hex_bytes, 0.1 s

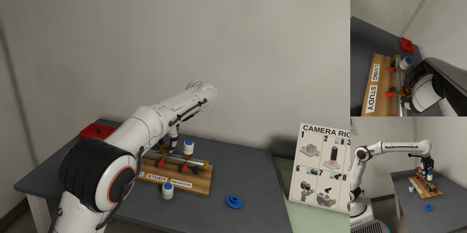R -4 493 731, 3 100 2, -70 0 71, 37, tips 21 37 177, 34 95 178, 9 96 178, -14 57 93, -30 55 84. Base. Camera 595, 3 44 90, 100 -8 0

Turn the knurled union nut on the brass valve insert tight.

8018018058017F6668BB28008008008008008008008008008017F880D800800800800800800
